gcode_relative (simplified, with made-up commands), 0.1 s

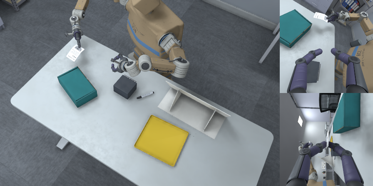R 509 -143 156, 35 93 -5, -3 -4 -100, 0, tips 0 -5 145, 0 7 146. L 428 187 292, 3 -79 -61, -72 -44 54, 22, tips 0 21 145, 0 -18 145. Base. Camera 931 1078 1602, -33 -41 -85, -83 56 5

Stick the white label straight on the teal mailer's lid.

T1 G91 G1 X9.6 Y19.6 Z0.5 A-0.1 B0.3 C-1.6 S0.0
T2 G91 G1 X19.8 Y-2.6 Z-11.9 A0.0 B1.4 C4.2 S15.5
T2 M100 (thumb) 0.0 -1.0 0.2
M100 (base) -0.1 0.3 0.0
